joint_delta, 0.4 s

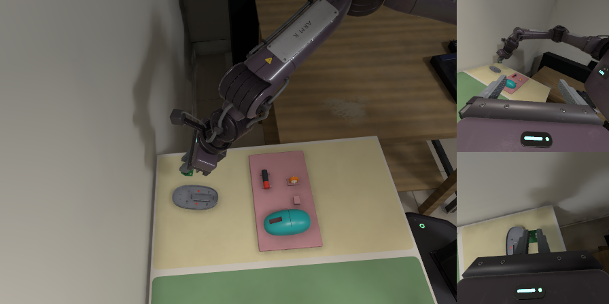R joints 96 38 -113 71 -52 -17 -39, 708 -313 77, 53 -20 -83, -33 -94 1, 16. L joints -37 58 34 137 -41 40 -113, 351 132 258, 21 -97 -7, -95 -22 20, 110. Torso joints 680. Camera 667 124 767, -7 -54 -84, -97 23 -6

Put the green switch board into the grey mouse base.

R495492502480507506494494 L500500500500500501500500
